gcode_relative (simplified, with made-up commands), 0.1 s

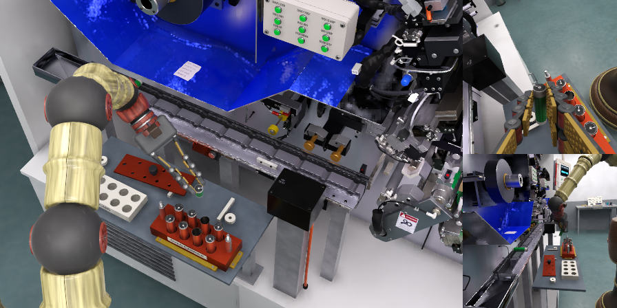R 504 290 200, 10 -76 -64, -97 8 -25, 19. Base. Camera -29 -457 1428, 42 47 -78, 73 -68 -2

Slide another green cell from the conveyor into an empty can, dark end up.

G91 G1 X-3.9 Y-5.8 Z-6.2 A-4.2 B2.3 C3.1 S0.3
